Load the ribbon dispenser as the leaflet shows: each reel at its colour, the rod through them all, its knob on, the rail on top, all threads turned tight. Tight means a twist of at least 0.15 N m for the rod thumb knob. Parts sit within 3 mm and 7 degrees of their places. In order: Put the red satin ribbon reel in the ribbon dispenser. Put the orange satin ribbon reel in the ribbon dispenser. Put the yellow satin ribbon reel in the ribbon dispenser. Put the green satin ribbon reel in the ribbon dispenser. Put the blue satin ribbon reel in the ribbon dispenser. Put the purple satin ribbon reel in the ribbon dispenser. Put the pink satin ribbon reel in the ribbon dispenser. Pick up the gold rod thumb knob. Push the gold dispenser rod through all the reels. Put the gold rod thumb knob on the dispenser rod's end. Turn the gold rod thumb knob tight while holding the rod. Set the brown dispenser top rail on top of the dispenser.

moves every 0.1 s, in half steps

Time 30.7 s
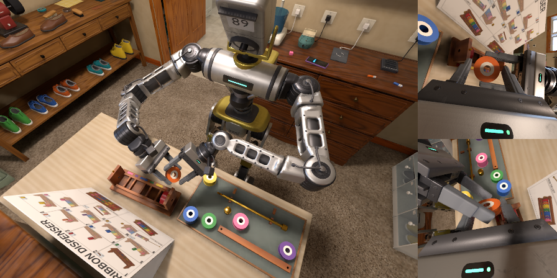C554 R470663329562571467453500412054e420645415 L468661328422554468438429533068e576630315

hold
L510490495
L527470486e529472494
R497500498502500504500 L544464485495504497500e546460493
R490502497503500511500 L558478493487512490500
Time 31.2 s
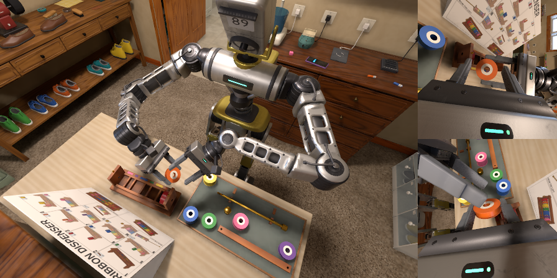C554 R469663329561572467453500412054e420644415 L475656326422554468437431537068e582625314

R482504491505498519500 L558498505483520485500
R477504488508498526500 L546518516481522481500
R472504488510498530500 L536532522479522480500
R471506487509498531500 L533536522479524480500
R471506487509498531500 L535536523479524480500e516486500
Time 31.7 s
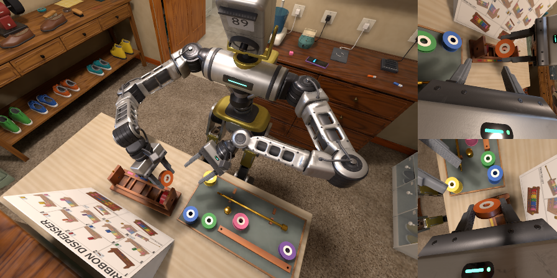C554 R462665326541587474455495411054e421638408 L486662331426561473438451561068e591621314

R471506487509498531500 L535538523479524480500e512484500
R469510486509498531500 L534538525479524480500
R469514486509498531500 L534536525479522480500
R470528489508498529500 L535534523479522480500
R471546490507498527500 L535536523481524481500
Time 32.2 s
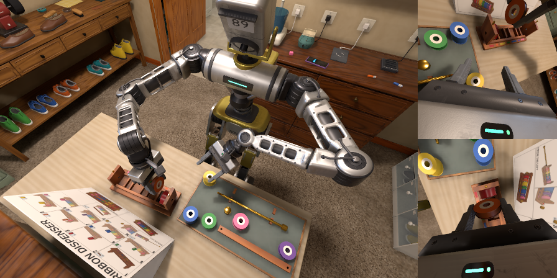C554 R454670323516597483459491409054e424633400 L496672337432569476447476581068e593618314

R476562493506500520500 L535536523481524481500
R488572497503500511500 L535536523478522482500e495492497
R496566500 L531532521482520484500
R497548501500500500500 L523524516487516487500
R499528502 L517518510490510489500
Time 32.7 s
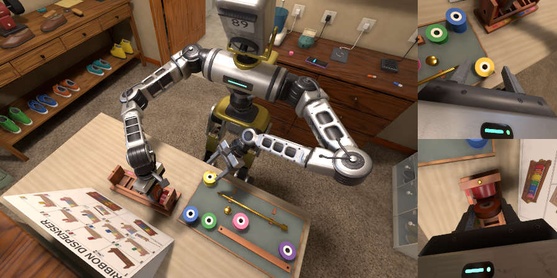C554 R451685322509599485460490409054e426637399 L503679342437574476460496592068e593617314

R502516501 L510510506494506494500
R500508500 L505506503498504496500
R500504500
hold
hold
hold
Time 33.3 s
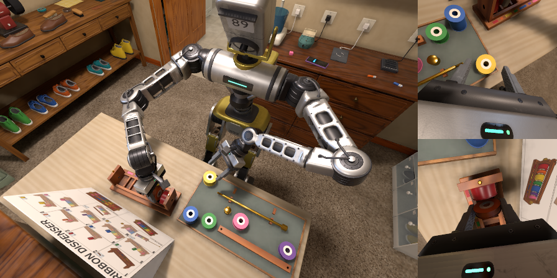C554 R452687322509598485460490409054e426638399 L505681343439576476463500593068e593617314

R502504501 L486516496
R502510501 L476534490
R497514501 L476546490
R497512501 L482548491e481530500
R500510500502500508500 L490542497e487526502
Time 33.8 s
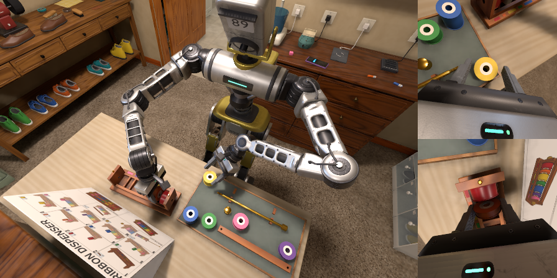C554 R452689322509598485460490409054e426639400 L500690341439576476463500593068e588623314

R501512498505500515500 L498530499e493520503
R503514499507500519500 L501520498e499514502
R503512499507500516500 L500510500e499508502
R503508499504500509500 L500504500
L500502500
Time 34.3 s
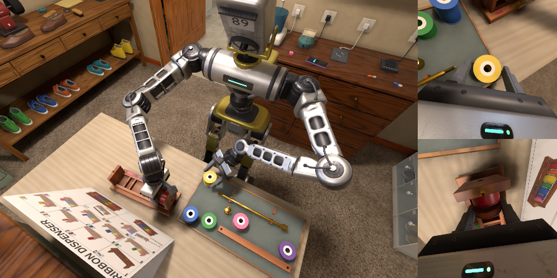C554 R452692322496599490462489408054e429638395 L500695341439576476463500593068e587627314

R500500500
hold
R500500500500500500515 L500500500500500500478
hold
hold
